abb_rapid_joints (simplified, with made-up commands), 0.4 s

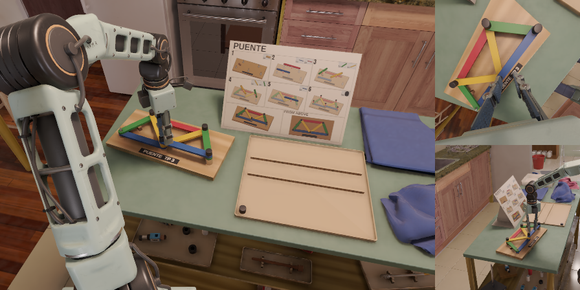R joints -27 31 -36 97 21 58 46, 532 6 106, 1 0 -100, -88 -48 -1, 30. Torso joints 270. Base. Camera -128 -148 748, 69 0 -72, 0 -100 0
MoveAbsJ [-27.5,30.6,-36.0,97.4,20.7,58.4,45.7], v10, fine, tool0;
g_MoveTo 30.4;
Set_torso [269.7];
Set_base [0.0,0.0,0.0];

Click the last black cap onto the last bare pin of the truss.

MoveAbsJ [-24.6,22.9,-40.0,109.6,18.2,53.6,43.3], v300, fine, tool0;
g_MoveTo 31.0;
Set_base [-0.1,-0.1,0.0];
